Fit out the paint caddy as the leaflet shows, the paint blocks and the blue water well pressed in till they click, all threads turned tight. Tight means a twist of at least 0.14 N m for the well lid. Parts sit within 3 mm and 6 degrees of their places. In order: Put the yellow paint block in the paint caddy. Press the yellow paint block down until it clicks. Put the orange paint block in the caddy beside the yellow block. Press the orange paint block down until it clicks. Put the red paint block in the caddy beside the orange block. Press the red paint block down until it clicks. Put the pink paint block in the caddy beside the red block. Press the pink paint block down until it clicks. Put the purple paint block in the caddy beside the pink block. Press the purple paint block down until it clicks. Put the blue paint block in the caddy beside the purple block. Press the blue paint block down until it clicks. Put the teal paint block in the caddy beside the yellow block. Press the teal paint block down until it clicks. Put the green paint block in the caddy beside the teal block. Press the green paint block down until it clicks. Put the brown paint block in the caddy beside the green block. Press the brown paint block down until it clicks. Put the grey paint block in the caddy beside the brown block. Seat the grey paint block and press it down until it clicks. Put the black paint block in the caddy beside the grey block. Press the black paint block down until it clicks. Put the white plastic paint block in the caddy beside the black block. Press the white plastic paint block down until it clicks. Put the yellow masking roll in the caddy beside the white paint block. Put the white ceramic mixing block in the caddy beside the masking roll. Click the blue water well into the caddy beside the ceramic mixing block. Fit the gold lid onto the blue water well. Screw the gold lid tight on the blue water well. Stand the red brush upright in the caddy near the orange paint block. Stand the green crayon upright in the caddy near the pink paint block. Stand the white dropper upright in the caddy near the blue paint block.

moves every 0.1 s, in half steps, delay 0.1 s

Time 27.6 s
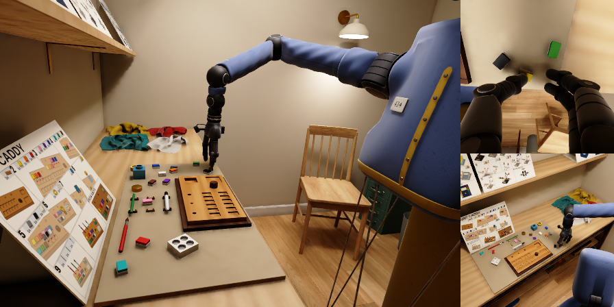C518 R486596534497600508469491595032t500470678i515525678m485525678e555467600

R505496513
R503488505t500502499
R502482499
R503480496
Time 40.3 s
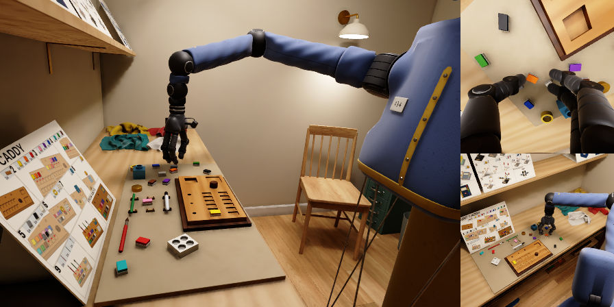C518 R452587507501600499461500408043t500466676i515532678m485532678e530466575

R499516503
R501502497
hold
hold
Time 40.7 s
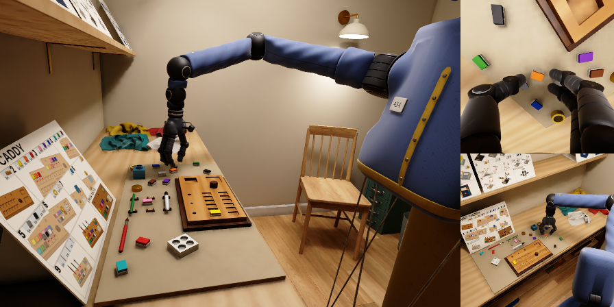C518 R451591510501600500454500411043t500466676i515532678m485532678e530469576

R501486497t500504500i500495500m500496500
R498476497
R491478489t500504500i500495500m500496500
R485490485t500501500i500499500m500499500
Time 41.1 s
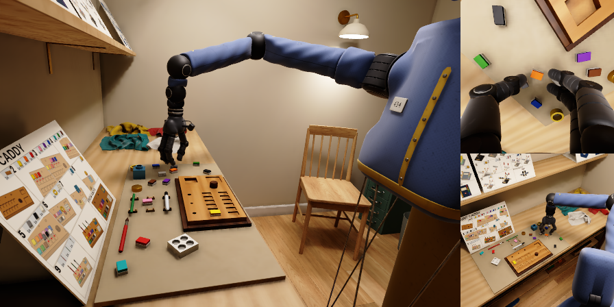C518 R450589509500600500454500411036t500470676i515528678m485528678e529468575

R489498488t500504499i500497499m500497499
Rt500501500i500499500m500499500
Rt500503499i500497499m500498499
Rt500501501i500500501m500499501
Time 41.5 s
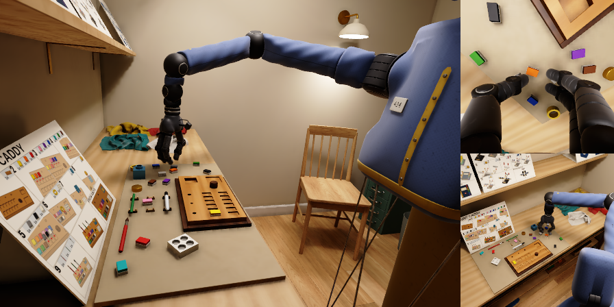C518 R448589508501600500454500411031t500472676i515526678m485526677e528468573

Rt500501500i500499500m500499500
R499504494497500502500t500504499i500496499m500497500
R496514489493500504500t500499500i500501500m500500501
R494526485490500506500t500499501m500500501
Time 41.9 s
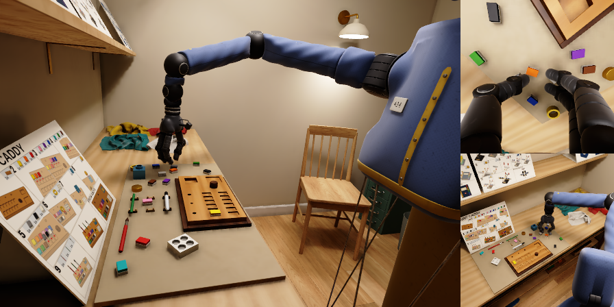C518 R448589507500600498454498411026t500475676i515523677m485525678e528470574

R493530483488500507500
R496526489490500506500i500501500
R502520495e501518506
R508508502e503506505
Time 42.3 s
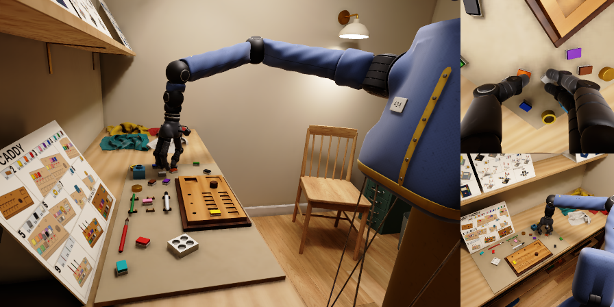C518 R446595504496600492455491411030t500473677i515526678m485525679e529474577

R511500508
R517500514t500499500
R519500517t500498500
R519500517
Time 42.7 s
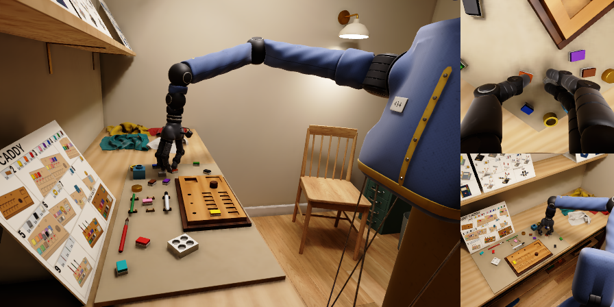C518 R448596506496599491455490411028t500475676i515525678m485525679e532474580

R517498514t500496501
R511492508
R506486503t500496501
R502480499t500498501
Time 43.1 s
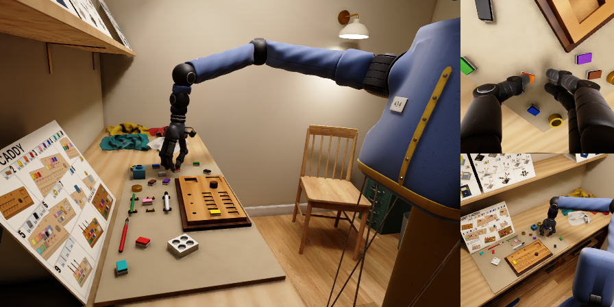C518 R450596509496599491455490411030t500473676i515525678m485525679e534474582

R502480499t500501500
R503486496
hold
hold
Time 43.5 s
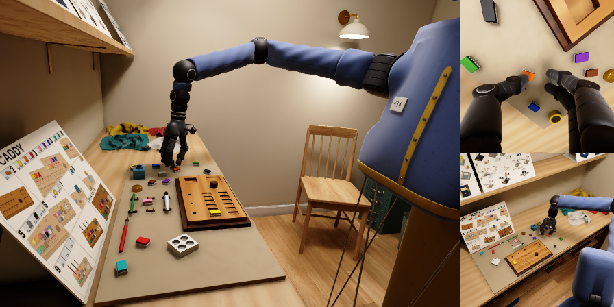C518 R451593509496599491455490411031t500472677i515525678m485525679e534473582

hold
R503488501502500499500
R506480503503500498500t500496500i500504500m500504500
R514480513511498496500t500494500i500507500m500507500
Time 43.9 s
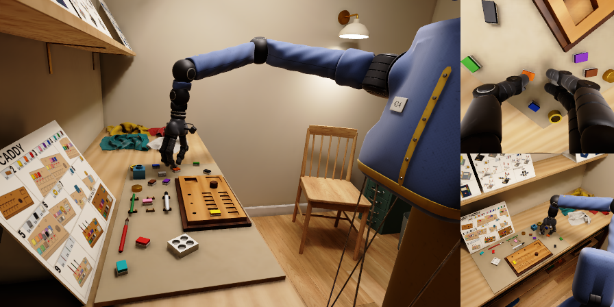C518 R451592509496600491455491411030t500473677i515526678m485525679e534473582

R521488521517496493500i500506500
R520496519512496493500e488486482
R515502515
R508500507502498499500
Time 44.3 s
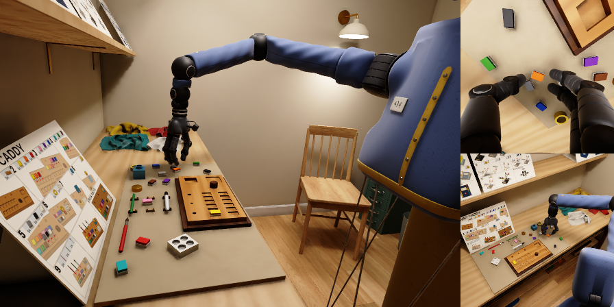C518 R454591513500600499457499410043t500467677i515532678m485532679e533469580

hold
hold
hold
R500508496
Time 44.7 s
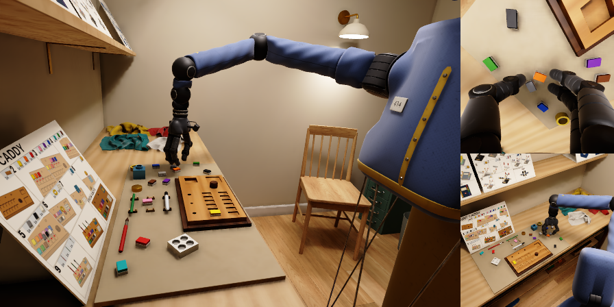C518 R455591514501600500457500410043t500467677i515532678m485532679e533469580

R497520495
R496530493
R497536495
R501532497
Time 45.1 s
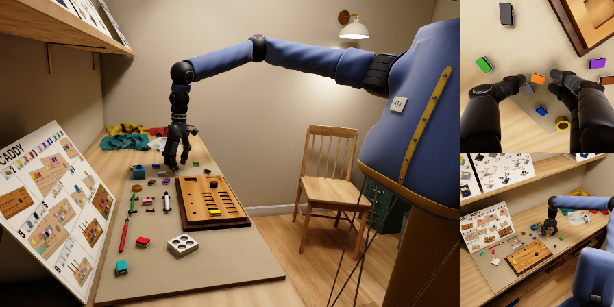C518 R453598513501600500457500410043t500467677i515532678m485532679e531472578

R502524499
hold
R502502499
hold
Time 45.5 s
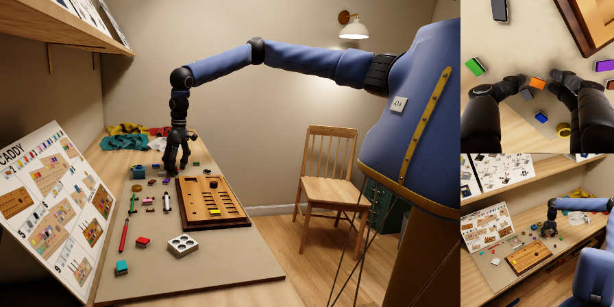C518 R453601513500600500457500410043t500466677i515532678m485532678e530474578

hold
R502496499
R502490499t500504500i500496500m500496500
Rt500507500i500493500m500494500
Rt500503499i500498499m500497499
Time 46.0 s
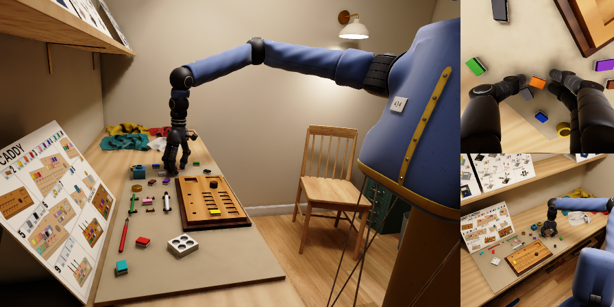C518 R453600513501600500457500410039t500469677i515530678m485530678e530474578

R503494498t500506498i500495499m500495499
Rt500505500i500496500m500495500
Rt500503501i500497501m500496501
Rt500502501i500497501m500497501
